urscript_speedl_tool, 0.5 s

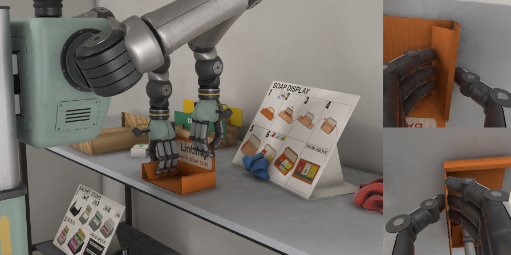R 47 351 1482, 0 100 0, -78 0 -62, 0, tips 0 -8 144, 23 6 146, 0 6 146, -23 6 146. L -96 422 1573, -1 100 0, -62 0 79, 18, tips 0 14 144, 23 -21 146, 0 -22 146, -23 -21 146. Base. Camera 453, 0 19 98, 100 0 0

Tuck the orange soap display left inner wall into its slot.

speedl(in_tool([0.000, 0.000, 0.000, 0.00, 0.00, 0.00]), a=5) # right
rq_move(255) # right
set_thumb([0.000, 0.000, 0.000]) # right
set_index([0.000, 0.000, 0.000]) # right
set_middle([0.000, 0.000, 0.000]) # right
set_ring([0.000, 0.000, 0.000]) # right
speedl(in_tool([0.000, 0.007, 0.007, 0.00, 0.00, 0.00]), a=5) # left
rq_move(255) # left
set_thumb([0.000, -0.014, -0.005]) # left
set_index([0.000, 0.008, -0.002]) # left
set_middle([0.000, 0.010, -0.002]) # left
set_ring([0.000, 0.009, -0.003]) # left
set_base([0.000, 0.000, 0.000])
